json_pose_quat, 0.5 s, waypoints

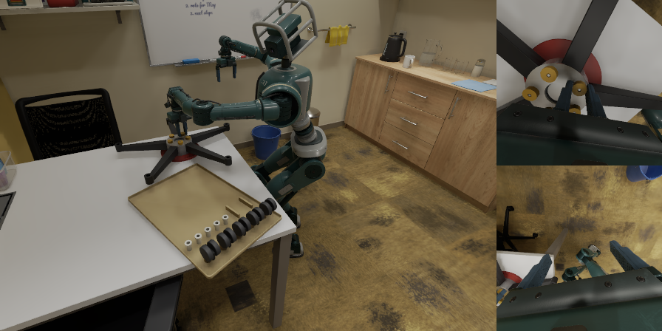R 367 -401 232, 1 0 -100, -70 -72 -1, 110. L 535 66 85, 0 0 -100, -73 -69 0, 25. Base. Camera 84 1297 733, 8 -83 -56, -100 -9 -1
{"right": {"position": [0.367, -0.401, 0.232], "rotation": [0.001, -0.927, 0.376, -0.005], "gripper": 0.110}, "left": {"position": [0.535, 0.066, 0.085], "rotation": [0.001, -0.918, 0.397, 0.001], "gripper": 0.025}, "base": [0.000, 0.000, 0.000]}

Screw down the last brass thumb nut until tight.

{"right": {"position": [0.368, -0.401, 0.232]}, "left": {"position": [0.536, 0.065, 0.086], "rotation": [0.000, -0.523, 0.852, 0.001], "gripper": 0.019}}
